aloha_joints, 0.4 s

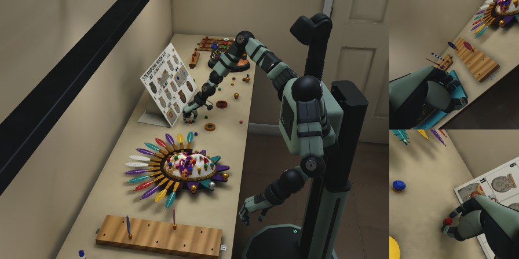R joints 133 55 -6 102 -1 9 -55, 479 -441 13, 0 -1 -100, 100 -2 0, 11, tips 13 23 104, 13 57 105, 5 36 63, -8 34 56. L joints 159 9 -70 123 -57 -18 -48, 353 436 241, 0 1 -100, -98 18 0, 27, tips 13 -20 104, 18 -58 105, 3 -59 105, -10 -59 102. Torso joints 768. Base. Camera 615 1317 1249, -7 -80 -59, -99 10 -1
[2.773, 0.160, -1.224, 2.144, -0.993, -0.314, -0.843, 0.33, 0.013, -0.020, 0.104, 0.018, -0.058, 0.105, 0.003, -0.059, 0.105, -0.010, -0.059, 0.102, 2.328, 0.969, -0.110, 1.773, -0.012, 0.154, -0.963, 0.14, 0.013, 0.023, 0.104, 0.013, 0.057, 0.105, 0.005, 0.036, 0.063, -0.008, 0.034, 0.056, 0.768, 0.000, 0.000, 0.000]

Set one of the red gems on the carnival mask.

[2.773, 0.160, -1.224, 2.144, -0.993, -0.314, -0.843, 0.33, 0.013, -0.019, 0.104, 0.018, -0.059, 0.105, 0.003, -0.059, 0.105, -0.010, -0.059, 0.103, 2.325, 0.968, -0.108, 1.771, -0.013, 0.154, -0.963, 0.04, 0.013, 0.029, 0.104, 0.013, 0.052, 0.105, 0.005, 0.036, 0.063, -0.008, 0.034, 0.056, 0.768, 0.000, 0.000, 0.000]
